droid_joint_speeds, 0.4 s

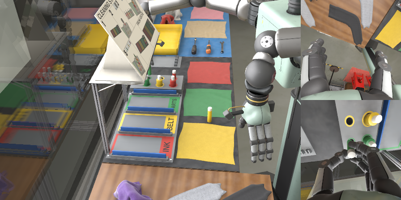R joints 92 60 -107 55 -78 15 15, 551 -569 134, 2 10 -99, 32 94 11, 14, tips 0 -16 144, 23 3 144, 0 16 147, -23 3 144. L joints 2 130 8 124 -71 38 -137, 380 411 375, 0 0 -100, 0 -100 0, 126, tips 0 76 145, 23 -74 147, 0 -74 147, -23 -74 147. Torso joints 779. Base. Camera 765 1136 1097, -10 -81 -58, -98 17 -7

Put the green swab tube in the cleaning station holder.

[-0.08, -0.08, 0.00, -0.08, 0.08, 0.02, 0.01, 1.00, 0.000, 0.000, 0.000, 0.000, 0.000, 0.000, 0.000, 0.000, 0.000, 0.000, 0.000, 0.000, -0.02, -0.02, -0.01, 0.01, 0.01, -0.04, 0.01, 0.00, 0.000, 0.000, 0.000, 0.000, 0.000, 0.000, 0.000, 0.000, 0.000, 0.000, 0.000, 0.000, 0.014, 0.000, 0.000, 0.000]
